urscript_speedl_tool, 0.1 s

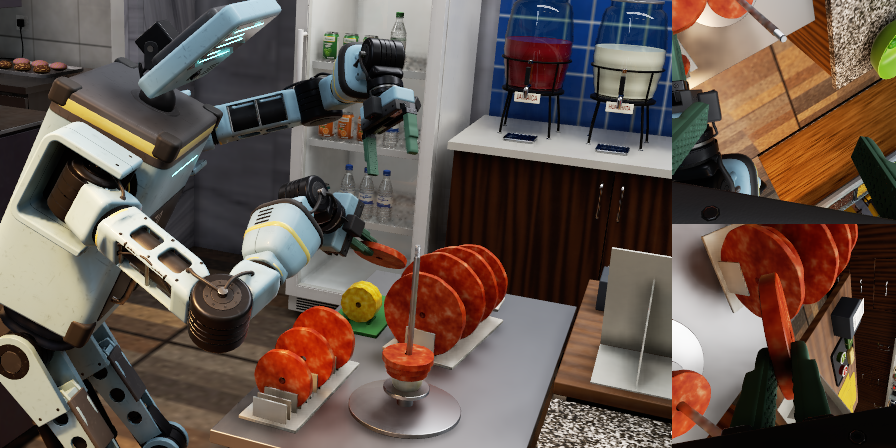R 93 567 1658, 61 59 53, 29 -79 55, 13. L 123 379 1612, 11 82 -56, 53 -53 -66, 110. Base. Camera 869, 2 30 95, 100 -5 0

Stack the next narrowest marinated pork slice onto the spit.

speedl(in_tool([-0.210, 0.100, -0.131, -1.17, -0.34, 0.41]), a=5) # right
rq_move(254) # right
speedl(in_tool([0.000, 0.000, 0.000, 0.00, 0.00, 0.00]), a=5) # left
rq_move(0) # left
set_base([0.000, 0.000, 0.00])
